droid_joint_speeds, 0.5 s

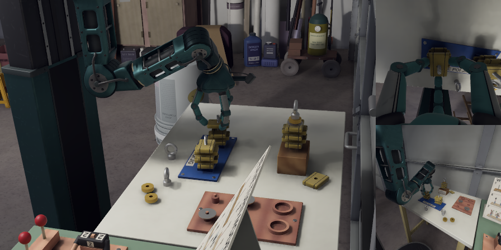R joints -18 -7 124 35 -96 127, 320 146 79, 0 0 -100, -14 -99 0, 47, tips 0 -30 153, 29 16 152, -28 16 152. Torso joints 729. Base. Camera 904 -974 647, -47 78 -42, 87 50 -5

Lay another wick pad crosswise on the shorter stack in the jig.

[0.00, -0.02, -0.06, 0.00, 0.07, -0.05, 0.70, 0.000, 0.000, 0.000, 0.000, 0.000, 0.000, 0.000, 0.000, 0.000, 0.000, 0.000, 0.000, 0.000]
